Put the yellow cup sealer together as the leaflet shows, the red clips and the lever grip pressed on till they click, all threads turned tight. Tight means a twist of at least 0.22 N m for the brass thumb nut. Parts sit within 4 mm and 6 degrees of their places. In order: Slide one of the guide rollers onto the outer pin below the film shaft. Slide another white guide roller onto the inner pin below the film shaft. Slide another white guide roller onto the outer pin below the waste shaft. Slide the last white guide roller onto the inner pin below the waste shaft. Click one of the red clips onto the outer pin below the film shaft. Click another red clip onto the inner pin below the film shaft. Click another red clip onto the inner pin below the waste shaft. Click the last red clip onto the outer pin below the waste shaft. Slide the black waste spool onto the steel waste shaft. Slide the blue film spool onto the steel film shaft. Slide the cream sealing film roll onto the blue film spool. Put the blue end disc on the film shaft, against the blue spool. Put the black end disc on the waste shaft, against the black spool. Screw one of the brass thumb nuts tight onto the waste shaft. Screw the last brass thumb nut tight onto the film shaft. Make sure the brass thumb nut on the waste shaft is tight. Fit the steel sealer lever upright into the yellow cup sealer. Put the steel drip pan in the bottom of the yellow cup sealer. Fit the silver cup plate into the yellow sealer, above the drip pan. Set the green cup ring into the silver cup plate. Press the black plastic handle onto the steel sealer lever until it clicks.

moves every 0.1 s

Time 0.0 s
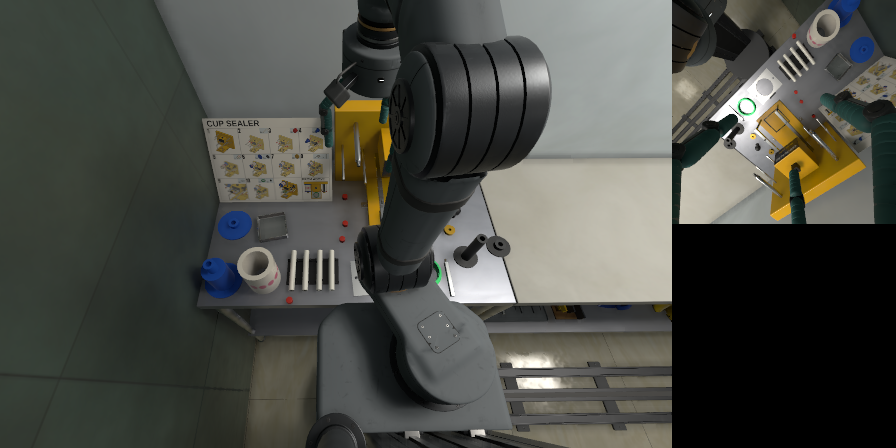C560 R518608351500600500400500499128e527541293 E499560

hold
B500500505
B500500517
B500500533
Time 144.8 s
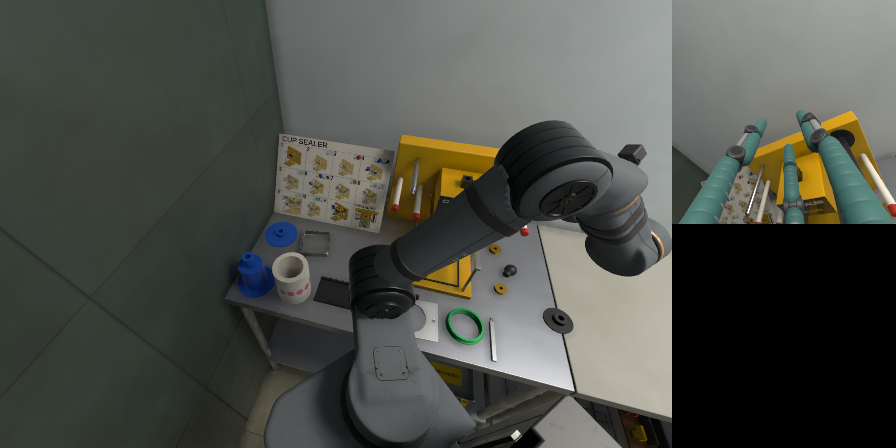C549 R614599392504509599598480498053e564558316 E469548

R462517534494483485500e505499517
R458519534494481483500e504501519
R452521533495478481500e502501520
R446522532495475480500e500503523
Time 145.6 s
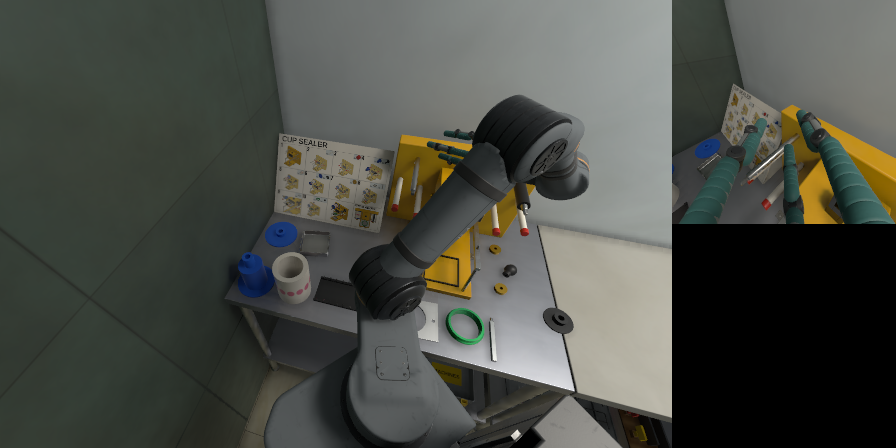C549 R569618418450535579547434559053e564560336 E469548

R433528511505466476500e489504528
R432528506507464476500e486504528
R433528501509462476500e484504527
R436528496511460477500e481504526
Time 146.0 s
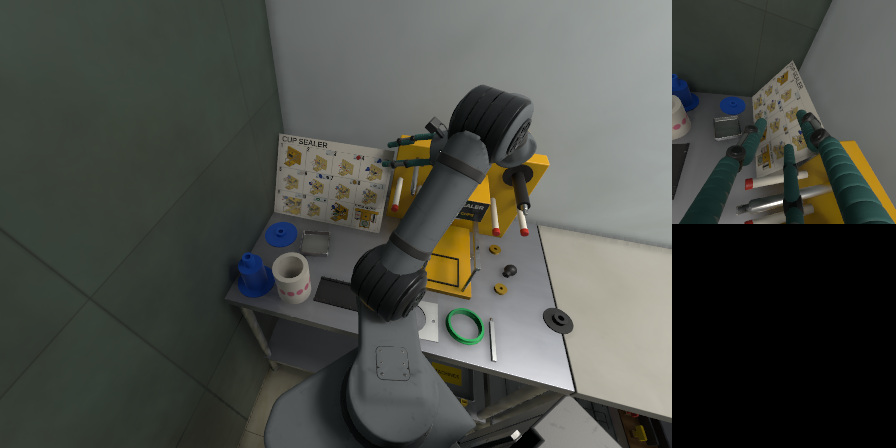C549 R540630422430551550485421560053e558561348 E469548

R438528491513458478500e478504525
R440527487515457480500e475504524
R443527484516455482500e472504522
R447525482517454483500e470505520
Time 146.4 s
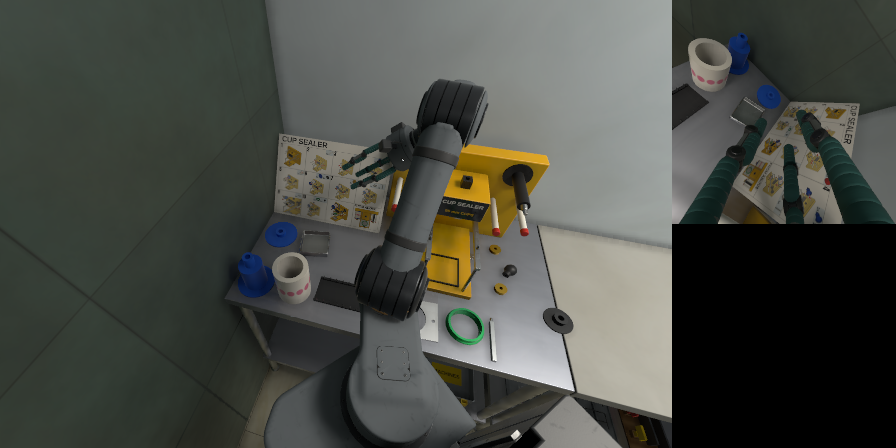C549 R513643416427567514434426513053e547564359 E469548

R451524481518454485500e468505516
R455523479519453488500e466505513
R457522478519452490500e464504510
R459520480518453491500e464504507
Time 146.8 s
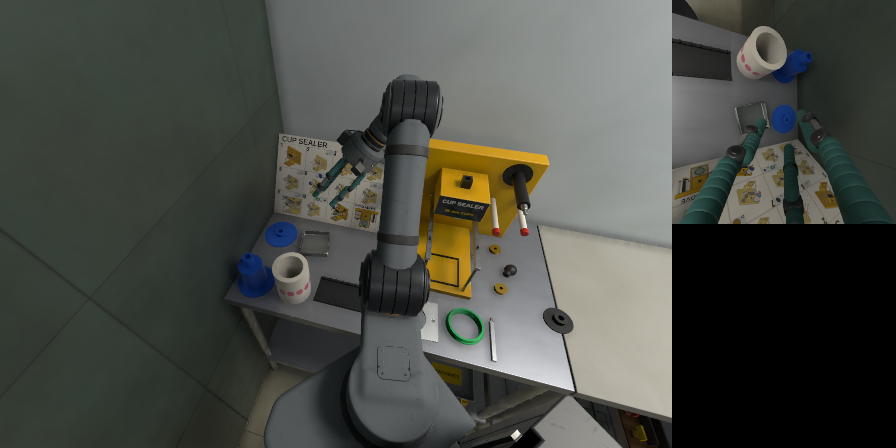C549 R493653407442581488437446444053e533566365 E469548

R461519480517453492500e464505504
R464517481517453494500e464505500
R466515481516453495500e465505497
R467513481515455496500e466504494
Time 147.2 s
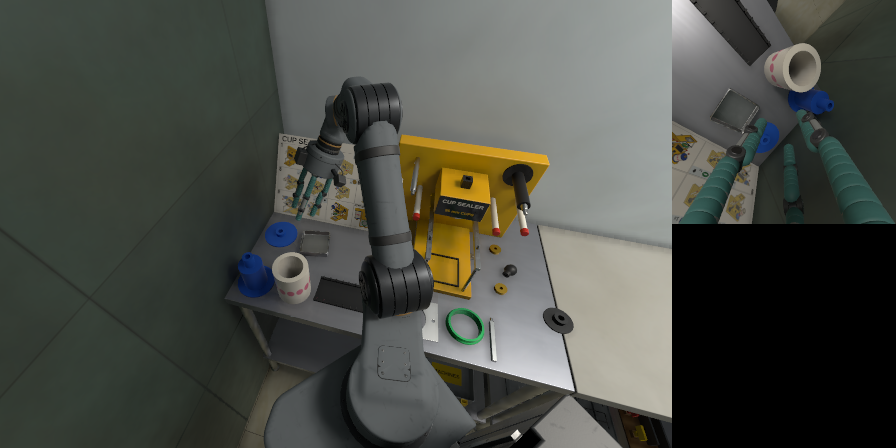C549 R477661399466591476489471405053e517568366 E469548

R468511482514456497500e468504491
R469510483513458498500e469504490
R470508484512460499500e472503488
R470507484511461499500e474503486
